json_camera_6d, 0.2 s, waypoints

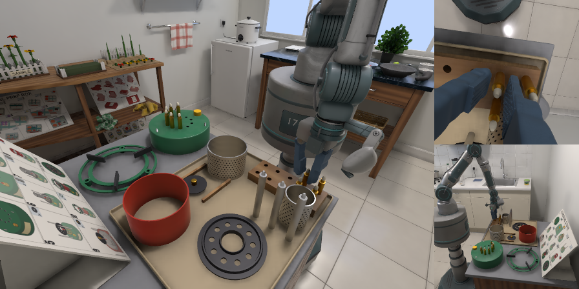R 243 85 569, -2 83 56, 62 45 -64, 22. Base. Camera 454, 2 -83 -56
{"arm": {"position": [0.243, 0.085, 0.569], "rotation": [0.788, -0.335, 0.517, 0.616, 0.454, -0.644], "gripper": 0.022}, "base": [0.000, 0.000, 0.000]}

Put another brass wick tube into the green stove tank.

{"arm": {"position": [0.242, 0.094, 0.578], "rotation": [0.787, -0.333, 0.519, 0.616, 0.453, -0.645], "gripper": 0.022}, "base": [0.000, 0.000, 0.000]}
